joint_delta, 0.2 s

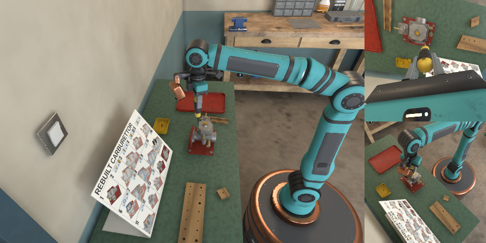R joints -12 -2 84 0 98 -27, 615 122 286, 0 0 -100, -64 77 0, 31. Camera 338 846 871, 33 -67 -66, -91 -41 -4

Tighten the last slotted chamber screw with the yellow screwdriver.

R501500501501499780491
